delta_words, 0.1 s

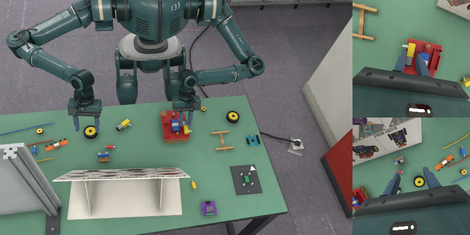R -237 1037 628, 0 95 -32, -100 0 0, 61. L 146 1125 731, 6 92 -39, -99 0 -16, 27. Base. Camera 1194, 8 83 56, 100 -9 0

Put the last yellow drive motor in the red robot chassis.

R left 36 near 11 cw 5 L left 26 up 23 away 9 tipaway 2 cw 5 tipleft 2 B500500500
